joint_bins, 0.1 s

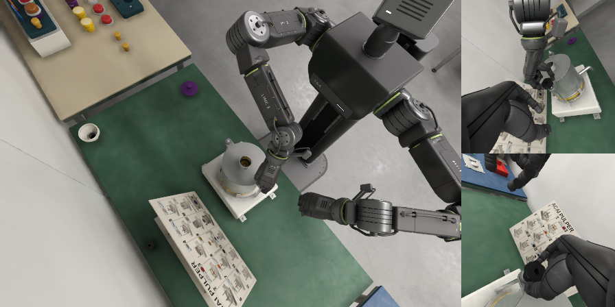R joints 113 7 -111 99 73 -52 73, 495 113 1034, 0 0 -100, 87 50 0, 20, tips 11 17 104, 12 60 105, 5 37 53, -8 36 47, -18 35 42. L joints 112 73 -100 114 113 -63 -21, 459 238 1103, 0 0 -100, -50 87 0, 12, tips 13 -22 105, 13 -57 105, 5 -37 62, -9 -34 55, -18 -32 50. Torso joints 735. Base. Camera 759 178 1844, -27 -25 -93, -80 59 7

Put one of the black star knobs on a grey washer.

128 128 128 128 128 128 128 14 128 128 128 128 128 128 128 128 128 128 128 128 128 128 128 128 128 128 128 128 128 128 35 128 128 128 128 128 128 128 128 128 128 128 128 128 128 128 128 128 128 128
